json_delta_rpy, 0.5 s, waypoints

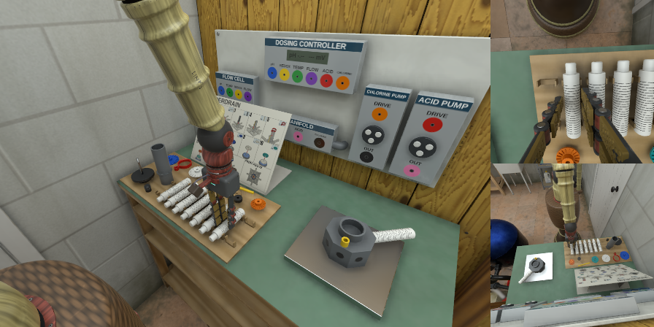R 501 -66 57, 0 0 -100, 22 98 0, 31. Base. Camera 113 -348 571, 73 39 -56, 45 -89 -3

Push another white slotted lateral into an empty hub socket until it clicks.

{"arm": {"position": {"x": -0.6, "y": 0.4, "z": -16.2}, "rotation": {"roll": -0.3, "pitch": -0.4, "yaw": 0.0}, "grip": 0.14}}
